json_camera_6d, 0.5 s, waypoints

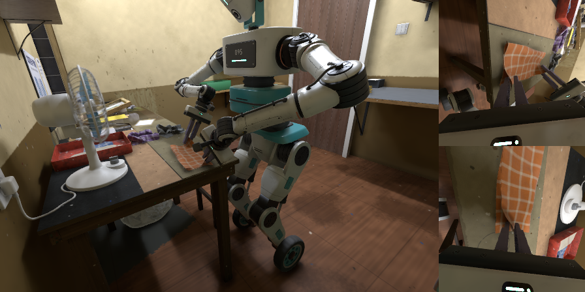R -157 -19 1013, -39 92 8, -82 -30 -49, 14. L -48 48 827, -28 37 89, -56 -81 16, 12. Base. Camera 1134, -6 -92 -38
{"right": {"position": [-0.157, -0.019, 1.013], "rotation": [0.425, 0.257, -0.868, -0.817, -0.304, -0.490], "gripper": 0.014}, "left": {"position": [-0.048, 0.048, 0.827], "rotation": [-0.782, 0.453, -0.428, -0.559, -0.813, 0.161], "gripper": 0.012}, "base": [0.000, 0.000, 0.000]}

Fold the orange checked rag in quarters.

{"right": {"position": [-0.116, -0.035, 1.026], "rotation": [0.387, 0.295, -0.873, -0.905, -0.060, -0.422], "gripper": 0.014}, "left": {"position": [-0.027, 0.056, 0.781], "rotation": [-0.786, 0.442, -0.433, -0.554, -0.814, 0.175], "gripper": 0.012}, "base": [0.000, 0.000, 0.000]}
